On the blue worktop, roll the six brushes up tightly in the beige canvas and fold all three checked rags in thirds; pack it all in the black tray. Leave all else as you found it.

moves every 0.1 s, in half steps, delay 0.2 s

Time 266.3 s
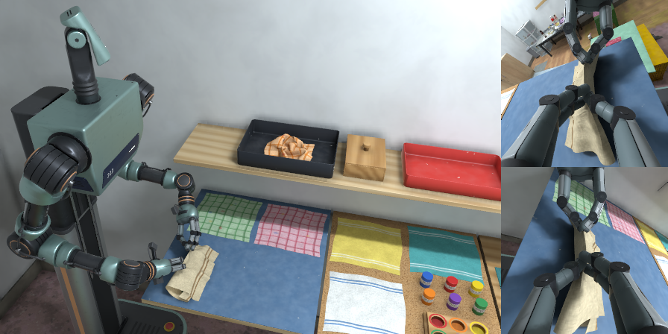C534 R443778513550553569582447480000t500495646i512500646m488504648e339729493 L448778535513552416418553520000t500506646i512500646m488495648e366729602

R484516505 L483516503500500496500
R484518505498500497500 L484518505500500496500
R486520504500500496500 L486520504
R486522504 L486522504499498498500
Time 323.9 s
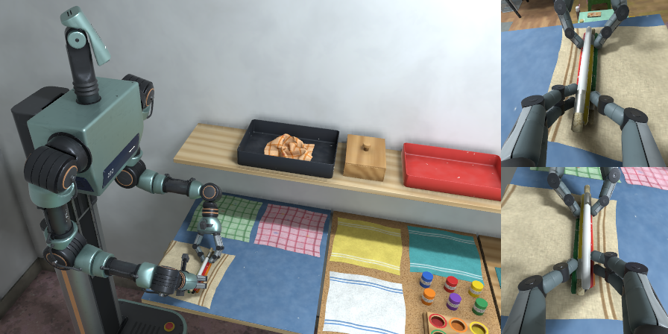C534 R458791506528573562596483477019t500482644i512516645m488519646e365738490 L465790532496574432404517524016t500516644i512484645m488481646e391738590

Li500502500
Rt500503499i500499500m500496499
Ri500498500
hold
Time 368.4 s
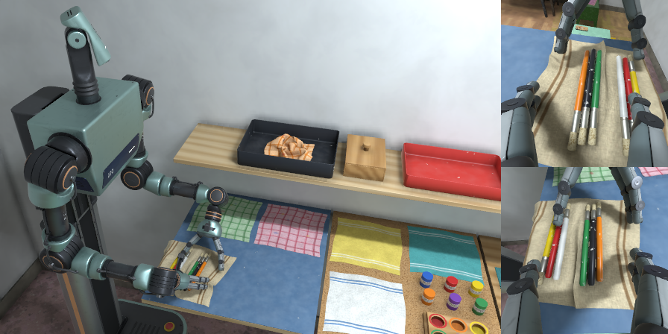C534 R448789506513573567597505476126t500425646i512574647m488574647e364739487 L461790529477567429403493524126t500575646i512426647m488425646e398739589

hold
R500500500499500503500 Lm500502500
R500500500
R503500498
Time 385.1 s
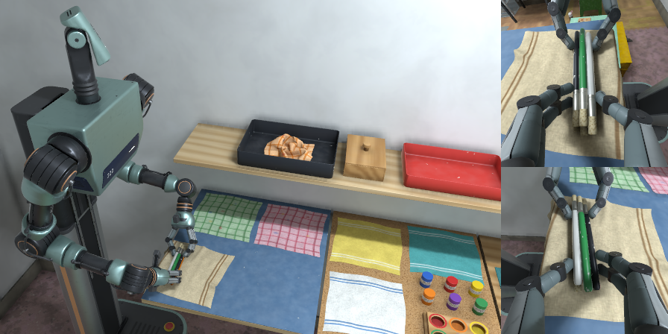C534 R435792514528569567596484477031t500475646i512524647m488524647e344732495 L440792541494571430404516524030t500524646i512476647m488477646e369731600

R495500503
R492498502
R492498502
R492500502
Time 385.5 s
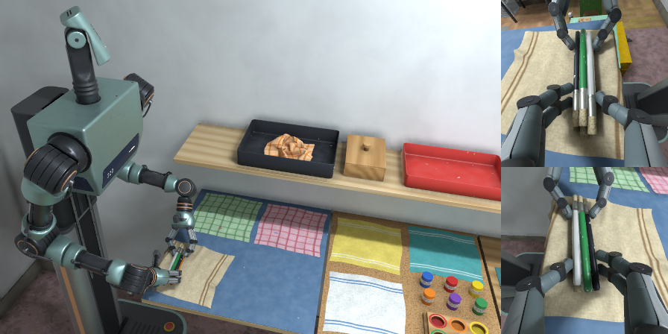C534 R434792514528569567596484477031t500475646i512524647m488524647e344731495 L440792541494571430404516524030t500524646i512476647m488477646e369731600

R494500501t500498500i500502500m500502500 Lt500503500i500498500m500497500
hold
Rt500496500i500504500m500504500 Lt500504500i500497500m500496500
R498498501501500502500 L499498498t500504500i500497500m500497500
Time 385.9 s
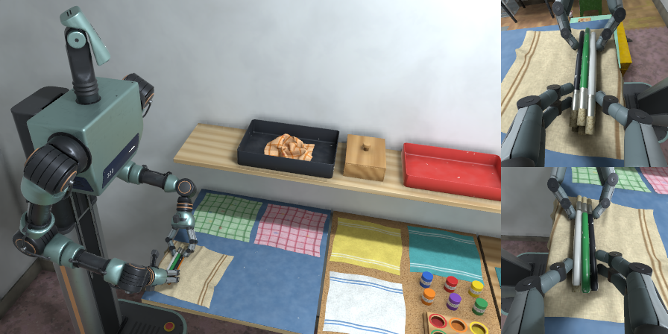C534 R433792514528569567596484477033t500474646i512524647m488524647e343731496 L440792541494571430404516524032t500525646i512476647m488476647e369731600

Rt500497500i500504500m500503500 Lt500505500i500497500m500497500
R500496500t500497500i500503500m500503500 L500496500t500505500i500496500m500497500
R500496500t500496500i500504500m500504500 Li500496500m500496500
R499492498501500497500 L498492501t500503500
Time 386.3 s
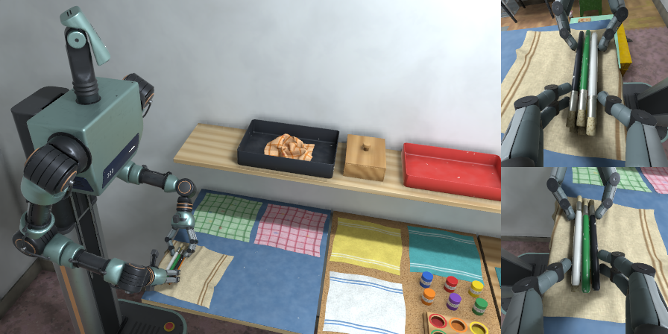C534 R432792514528569567596484477040t500471646i512528647m488528647e343731496 L440792541494571430404516524040t500530646i512472647m488472647e369731599

R497486499t500497500i500503500m500503500 L497486502499500498500t500503500i500497500m500496500
R496480500501500495500t500498500m500502500 L497478502495500496500t500502500
R495472499504500491500t500497500i500503500m500503500 L498472504493500492500t500502500i500497500m500497500
R494466497503498489500t500498500 L496466505492500491500
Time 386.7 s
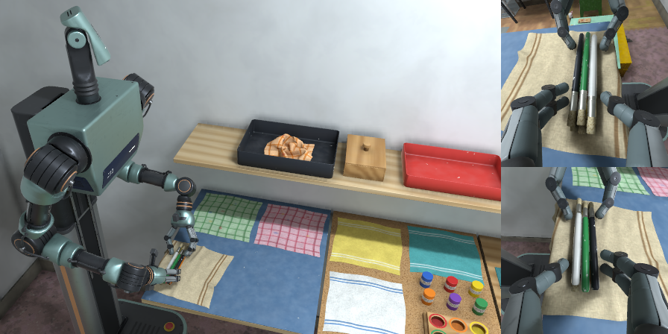C534 R432789514529568568596483477047t500467646i512532647m488532647e341730495 L440790541495570429404517524048t500533646i512469647m488468647e367730600

R495466499503498489500 L496466505491502492500
R497478499502498492500 L497478502
R499492498501500497500
R502498499 L502498499
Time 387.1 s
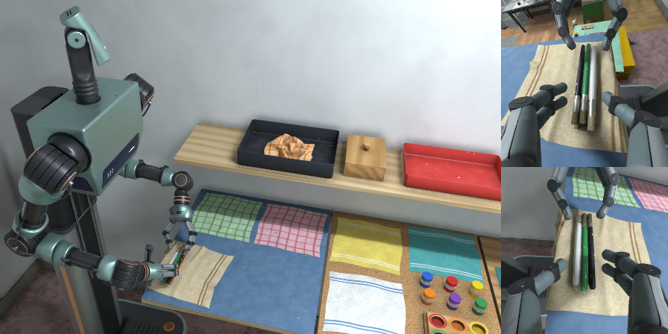C534 R431783514533564569594476477051t500465646i512534647m488534647e337728494 L439783542498566425406524523051t500535646i512466647m488466647e365728604

hold
hold
hold
hold
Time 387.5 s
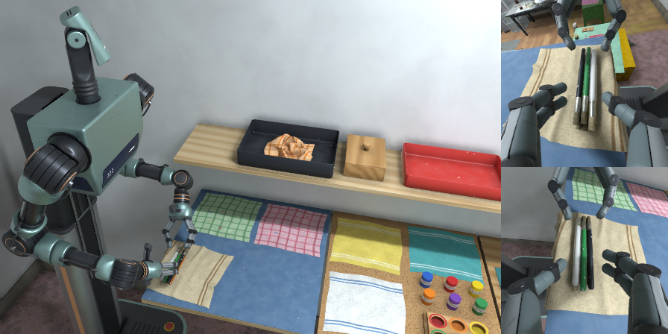C534 R431782514533564569594476477052t500465646i512534647m488534647e337728493 L439782542498566425406524523051t500535646i512466647m488466647e365728604

R502500499
hold
R500500500
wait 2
R489496497499500487500 L490496510495500487500
R478494494498498473500 L482494520488502475500
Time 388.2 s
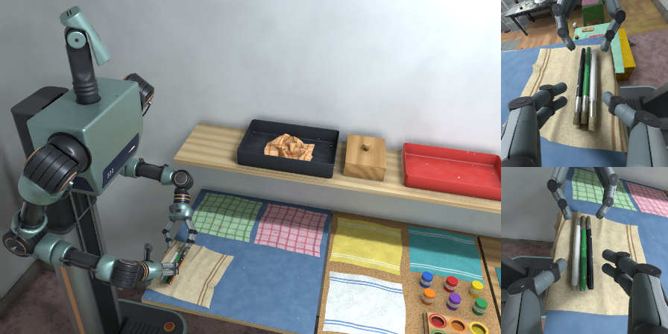C534 R432783514533564569594476477052t500465646i512534647m488534647e337728493 L439782542498566425406524523051t500535646i512466647m488466647e365728604

R473492493497498467500 L476494523485502470500
R473494493496498465500 L477494520485502470500
R474496494497498467500 L479496519485504470500
R475498493495498468500 L479498519486504469500
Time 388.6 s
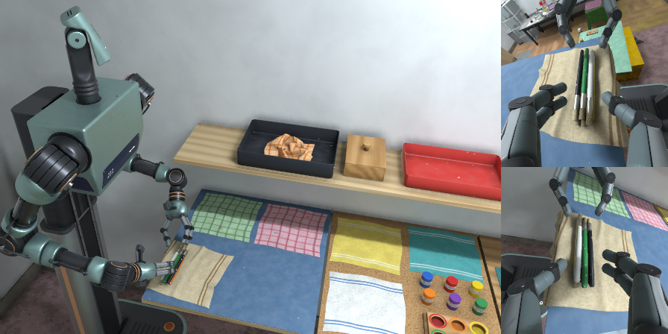C534 R427781512544558569588458479052t500465646i512534647m488534647e327723489 L436781546508559420412542522051t500535646i512466647m488466647e358721615

R475498493495498468500 L480498521487504470500
R475498493497498467500 L480498521487504470500
R474502494497498467500 L479502519487504470500
R474506494494496466500 L479508519488504468500
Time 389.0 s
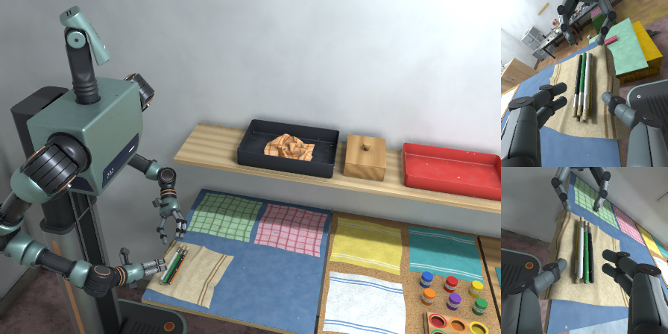C534 R422781511556547568576437482052t500465646i512534647m488534647e320716485 L432780550518547414424563519051t500535646i512466647m488466647e355715623

R472512495494496466500 L478512522487504466500
R472518495494496466500 L478516522488504468500
R474522494494496466500 L482520520491504468500
R475524493494496466500 L482524517491504468500
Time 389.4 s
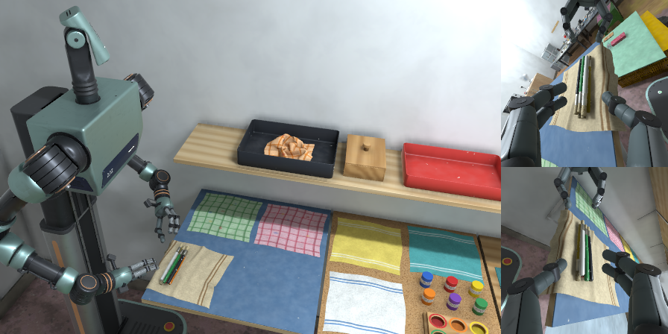C534 R416782510564534568558420486052t500465646i512534647m488534647e317714482 L427782554525534409442580514051t500535646i512466647m488466647e354712627

R479522496494496469500 L485524513491504468500
R485522497495496471500 L488522511492502470500
R489522497494496473500 L491522508494502473500
R492522498493498476500 L491522505493502476500
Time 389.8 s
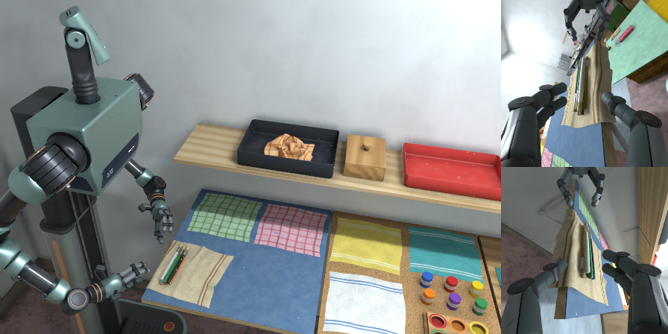C534 R411787509569521569538408491052t500465646i512534647m488534647e320716481 L423787558529521407463592509051t500535646i512466647m488466647e356715626

R493524500493498476500 L493524504493502476500
R493524500494498478500 L495524503494502478500
R493524500495498480500 L495524503495502480500
R494524501496498481500 L495524503496502481500
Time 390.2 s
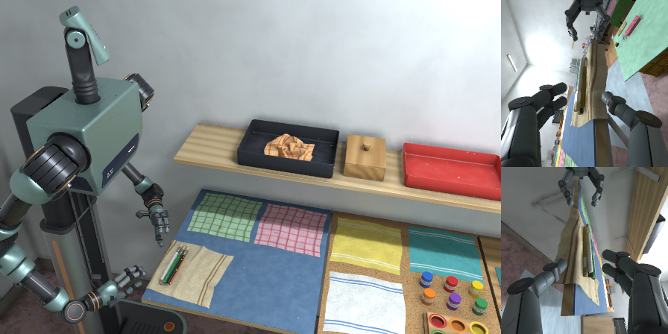C534 R409792509571511569520402495052t500465646i512534647m488534647e325721481 L421792559531511406480598504051t500535646i512466647m488466647e360720622

R496524500497500483500 L497524502497500483500
R496524500495500484500 L497524502496500486500
R498514501 L498514501498502492500
R500504500
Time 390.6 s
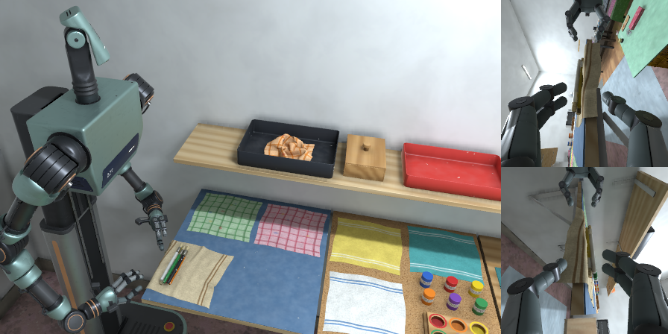C534 R407797509572503569506400498052t500465646i512534647m488534647e331726481 L420797560532503405494600501051t500535646i512466647m488466647e366725619

R500500500
hold
R502502499 L502500499
R510510497500498500500 L510500497
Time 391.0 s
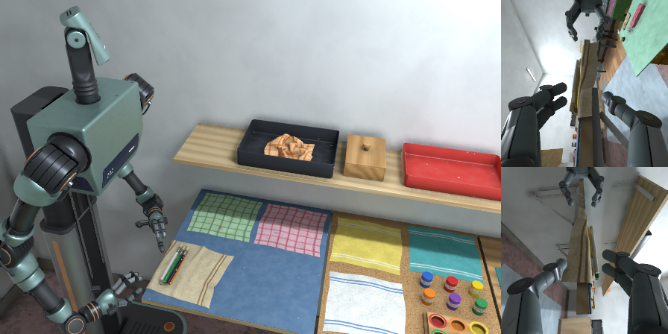C534 R407798509572502570503400499052t500465646i512534647m488534647e332726481 L420798560531502405496600501051t500535646i512466647m488466647e367726619

R516520495500496500500 L518502494500502500500
R524520493500494500500 L524502493500504500500
R530516492 L525502495500506500500
R531508494500498500500 L525500495
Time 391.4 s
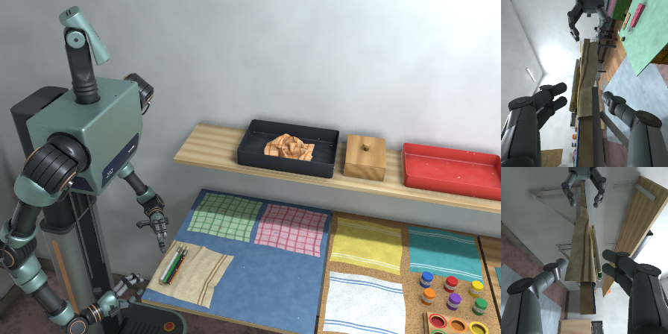C534 R409801508570502571503400499052t500465646i512534647m488534647e337730480 L422799559530502405497600501051t500535646i512466647m488466647e369727618

R529502495 L523496496
R525494495 L517492497
R519486493 L510488497
R510480497 L503486498
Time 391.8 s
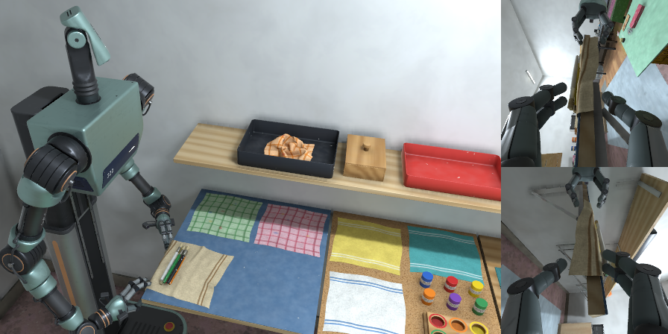C534 R416803507569502572503400499052t500465646i512534647m488534647e341732479 L427798558528502404497600501051t500535646i512466647m488466647e371729618

R500478500t500501500i500499500m500499500 L500486500t500499500i500501500m500501500
R492482502t500504499i500497499m500497499 L496488500t500496499i500504499m500503499
R485488502t500504500i500496500m500497500 L492492502t500497500i500504500m500503500
R481490504i500498500m500498500 L492494502i500502500m500502500
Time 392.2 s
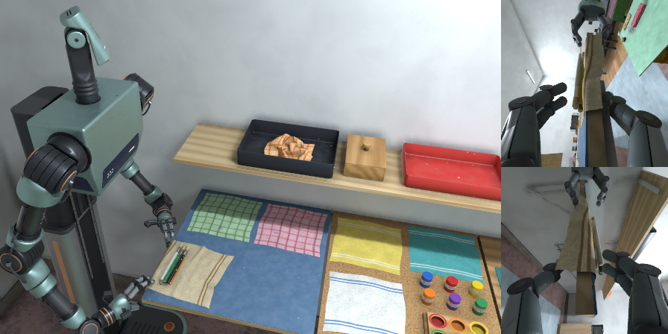C534 R417799507569502572503400499051t500465646i512534647m488534647e337730479 L428796558528502404497600501051t500534646i512467647m488466647e369727619

R480492505t500505500i500496500m500496500 L496494500t500495500i500504500m500504500
R478492506t500501500i500499500m500499500 L497494499t500492499i500506499m500506499
R480490505t500503500i500497500m500497500 L498494501t500495500i500505500m500505500
R483488503t500503500i500497500m500497500 L498494501i500504500m500504500
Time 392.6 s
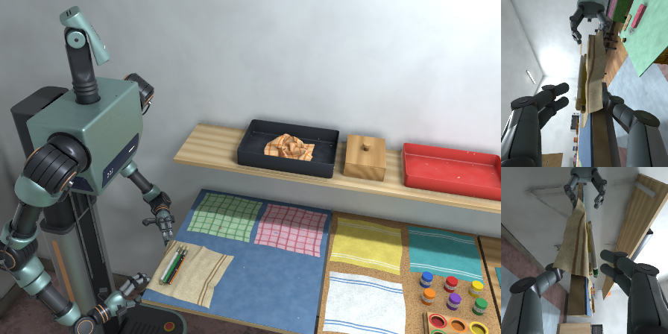C534 R413797507569502572503400499042t500471645i512530646m488530646e334728479 L426794558528502404497600501042t500530645i512471647m488470646e368726620

R486490504t500505500i500495500m500495500 Lt500499500i500501500m500500501
R490490503t500505500i500495500 Lt500495499i500504499m500503500
R494492501i500495500m500496500 L502498499t500500501i500500501m500499500
R496494500t500501500i500499500m500499500 Lt500497500i500502500m500503500
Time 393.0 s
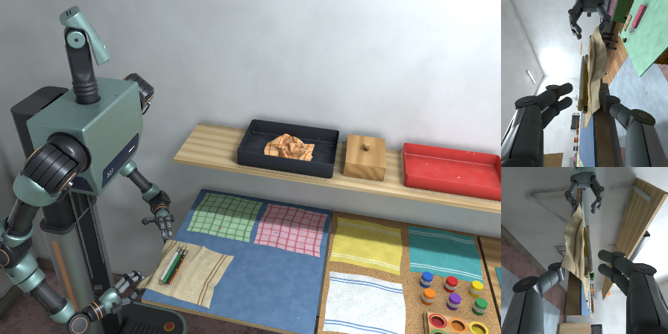C534 R409795508569502572503400500035t500474645i512526646m488527646e330725480 L426793559528502404497600501034t500526645i512475646m488474646e367726620

Rt500504499i500497500m500497500 L500498500t500500501m500503500
Rt500501500i500499500m500499500 Lt500498500m500502500
Rt500504499i500497499m500497499 Lt500494498i500505499m500504499
Rt500499500i500499500m500499500 Lt500501500i500501500m500501500
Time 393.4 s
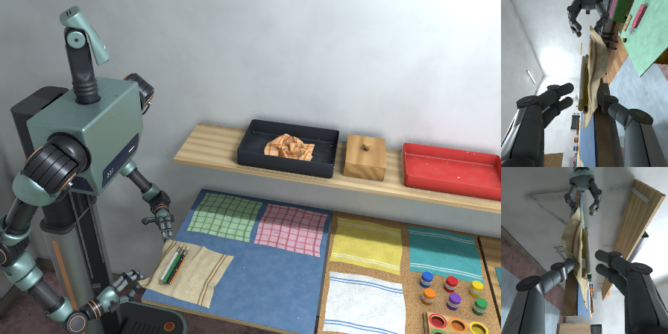C534 R408794509569502572503400499028t500478645i512523646m488524646e329725480 L426793559528502404497600501029t500523645i512477646m488477646e367726620

Lt500501500
Rt500498501 Lt500503501
hold
hold
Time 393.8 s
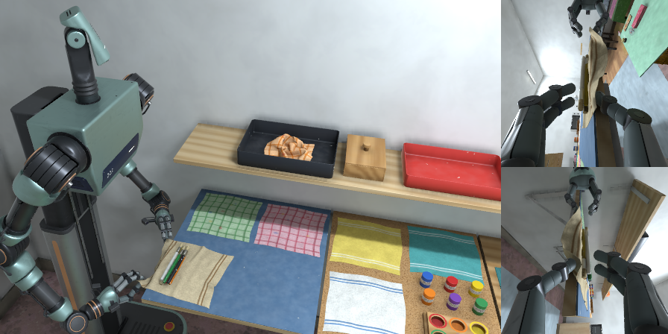C534 R409794509569502572503400499027t500478645i512522646m488522646e329725480 L426793559528502404497600501027t500522645i512479646m488478646e367726620

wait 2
R500502500t500503500i500498500m500498500 L502500499t500498500i500502500m500502500
R502506499t500505500i500496500m500496500 L502502499t500498499i500501500m500501500
R502506499t500505500i500496500 L502502499t500493498i500505499m500505499
R502506499t500505500i500496500m500492500 L502502499t500496500i500504500m500504500
R500504500t500505500i500496500m500496500 L503502501t500497501
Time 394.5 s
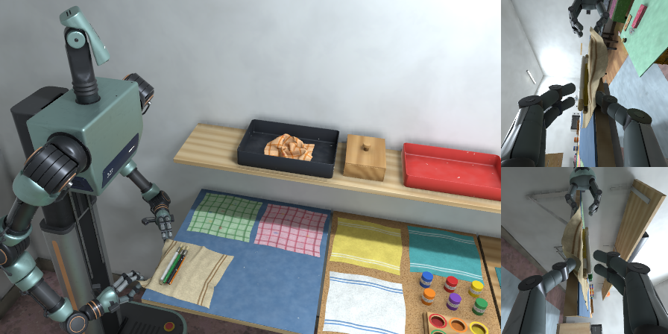C534 R409795508569502572503400499022t500480646i512519646m488520646e330725480 L426794558528502404497600501025t500521645i512479646m488479646e367726620

R500504500t500505500i500496500m500496500 L503504501t500498501i500503501m500503501
Rt500505500i500496500m500496500 L502504499t500496501i500504501m500504501
R502502499t500505500i500496500m500496500 L502504499t500495500i500504500m500504500
R502502499t500505500i500496500m500496500 L502504499t500495500i500505500m500505500
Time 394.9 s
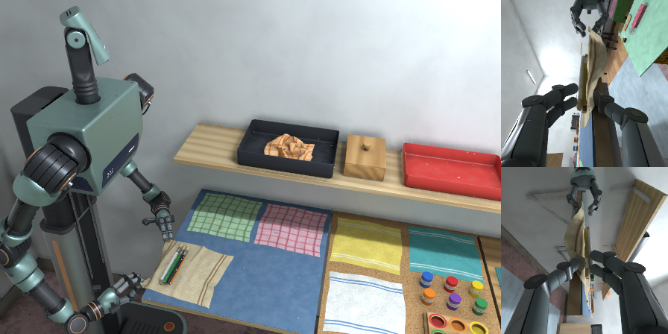C534 R409796508569502572503400499012t500486646i512515646m488515646e331726480 L426794559528502404497600501017t500517645i512483647m488483647e368726620

R500502500t500505500i500495500m500496500 L503504498t500495500i500506500m500506500
Rt500505500i500495500m500496500 Lt500495500
Rt500505500i500495500m500496500 L503500501t500495500i500505500m500506500
R502500499t500505500i500495500m500495500 L503500501t500495500i500506500m500506500
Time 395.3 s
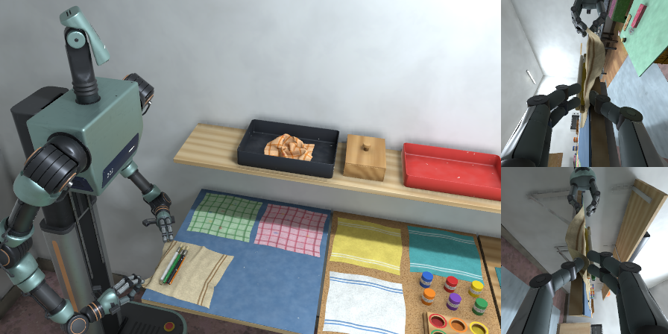C534 R409796508569502572503400499001t500492646i512510646m488510646e331726480 L426795558528502404497600501005t500511646i512489647m488489647e369727619

R502500499501500502500t500505500i500495500 Lt500495500i500506500m500506500
R503492501503500510500i500494500m500495500 L505492497502498508500t500494500i500506500m500506500
R504482500504502519500i500494499m500494499 L507486496504498519500t500496499i500504499m500504499
R503480498504502523500t500503499i500494499m500493499 L510482497506496522500t500491496i500507497m500507497
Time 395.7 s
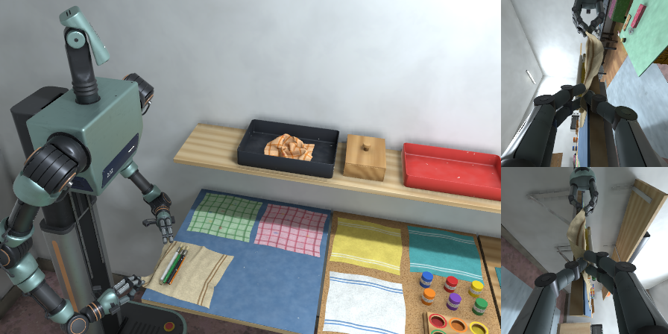C534 R409796508569502572505400499000t500496647i512507647m488507647e331726480 L426795559528502404496600501000t500507646i512494647m488494647e368726620

R505480497506502522500t500507497i500495498m500495498 L511482496506496522500t500485492i500512494m500512494
R508480498507504524500t500513494i500490496m500491496 L510484497505498525500t500483492i500513494m500513494
R508480498506504527500t500518490i500486493m500487493 L506484499506498527500t500488495i500509496m500509496
R506480499506502527500t500518490i500486493m500486493 L506484499508498526500t500490496i500507497m500508497
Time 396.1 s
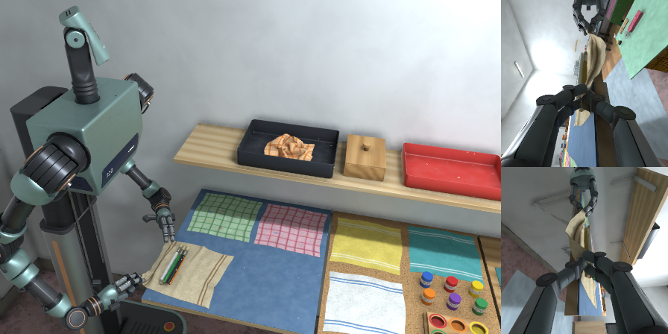C534 R409792508569511571521402495000t500495647i512505648m488506648e324721480 L428792558529511405479598505000t500506646i512496647m488495647e364722623

R508480498506502527500 L506486499509498527500
R510480497506502527500 L508486498507498528500
R510480497507502528500m500488494 L508484498507498528500
R512480497506500531500 L511484498508498530500
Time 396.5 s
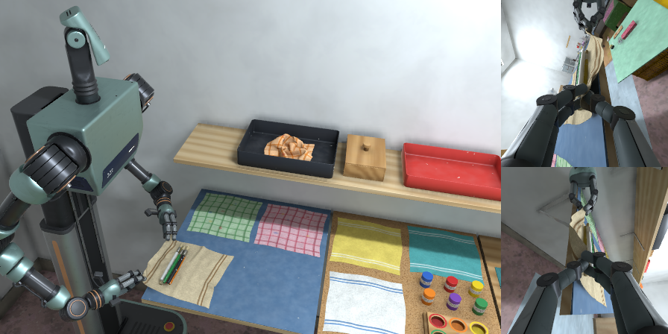C534 R411788508567522571540409490000t500498646i512503647m488504647e320716479 L429789558527522406460591510000t500506647i512496647m488495648e361719626

R514480496507500533500 L511486498509498532500
R514480496507502533500 L511486496507500533500
R514482496507502533500 L511486496507500533500
R516484495509500532500 L512488497507498533500
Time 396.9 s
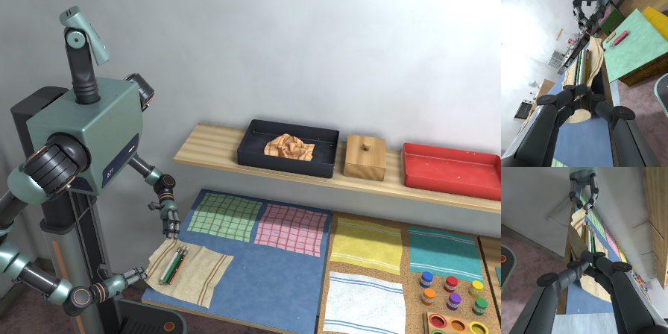C534 R413784507561533572560421486000t500498646i512503647m488504647e317714476 L431787557521533408440579515000t500506647i512496647m488495648e360717630

R518486494509500532500 L512488497509498532500
R518488494507502533500 L512490497509500532500
R519488496507502533500 L514492496507500533500
R520488495507500533500 L514492496507500533500
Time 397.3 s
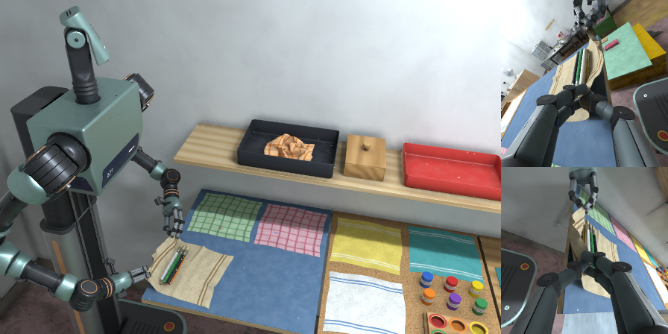C534 R417781506553543573577438481000t500499645i512503647m488505647e319716473 L433784557513543411423562519000t500506647i512496647m488495648e363717632

R522490494507500533500 L514492496509500532500
R522490494507500533500 L516492495509498532500
R522492494507500533500 L516492495509498532500
R524494493506500531500 L516494495508500530500
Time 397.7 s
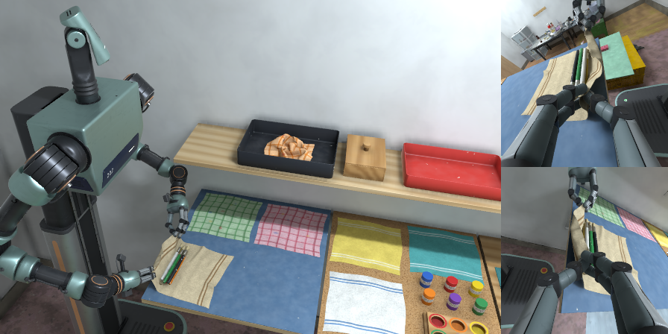C534 R421779505541551576589460478000t500499645i512503647m488505647e325720470 L436783556501551414411540522000t500506647i512496647m488495648e369721632

R524494493506500531500 L516496495509500532500
R522498494506500531500 L514500496509500532500
R523502496506500531500 L514500496510500529500
R525506495505500532500 L516502495510500529500
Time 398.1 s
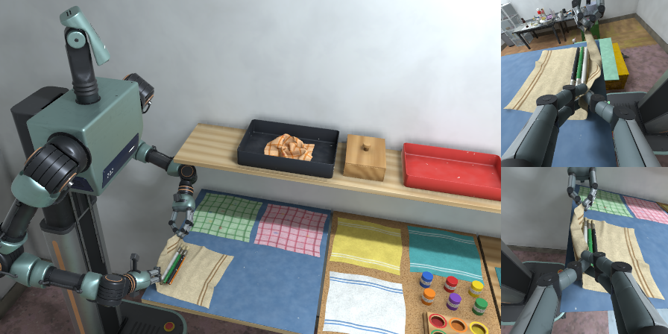C534 R425778504529555578596483477000t500499645i512503647m488505647e334727469 L439782555489555417404516524000t500506647i512496647m488495648e376726630

R524510493505500532500 L514504496511500531500
R524510493504500530500 L513504495510500529500
R520512495503500529500 L513504495511500526500
R519512496503500529500 L511506496511500526500
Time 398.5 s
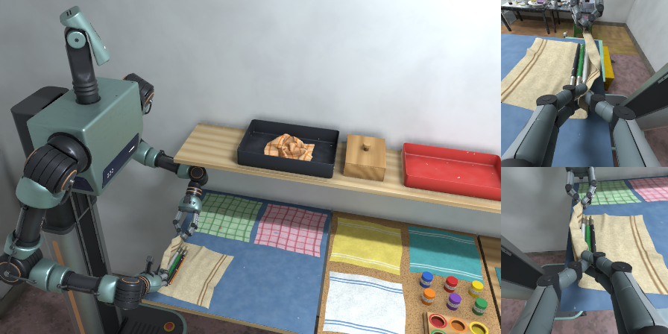C534 R430780503515558580597507476000t500499645i512503647m488505647e346733470 L442783555476558422403493524000t500506647i512496647m488495648e384731624

R519514496503500529500 L511506498511502526500
R519516496504498528500 L511508498509502527500
R517520497504498528500 L510510497509502527500
R514520496503500526500 L508512498510500524500
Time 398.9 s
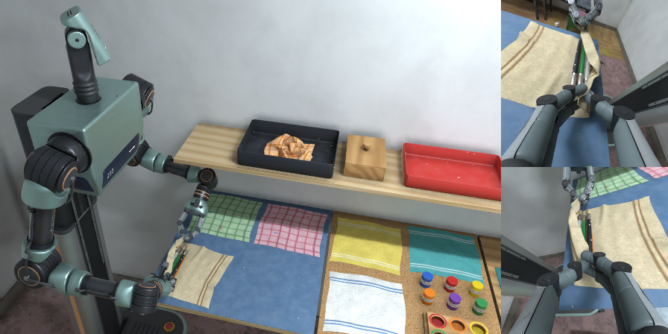C534 R434783502503557582593529477000t500499645i512503647m488505647e358737471 L444784554464557426407472523000t500506646i512496647m488495648e392735618

R512520497502500524500 L506510499509500523500
R506512499502498515500 L502504499506502515500
L500500500
hold
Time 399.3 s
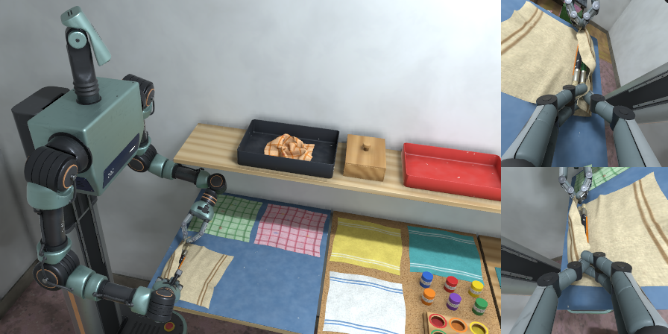C534 R437788501491554583586546479000t500499645i512503647m488505647e368739472 L446787553454554430414454521000t500506646i512496647m488495648e398737613

hold
hold
hold
hold
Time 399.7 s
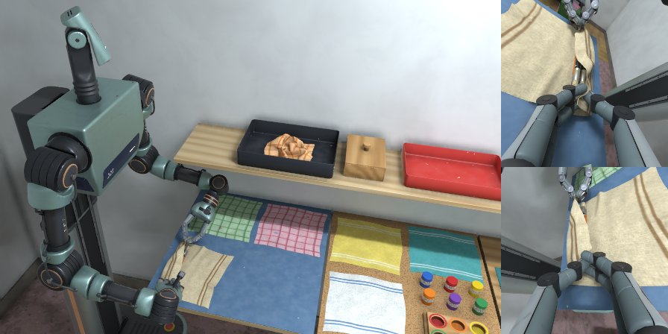C534 R437788501491554583586547479000t500499645i512503647m488505647e368739472 L446787554453554431414453521000t500506646i512496647m488495648e399737613

hold
R500498500498500497500t500514492 L500500500498500497500t500491496i500507497
R502498499499500494500t500509495i500492496m500491496 L502500499498500492500t500494497i500504498m500505497
R503496498498500492500t500495499i500503499m500502499 L503500498498500492500t500503498i500496499m500497498
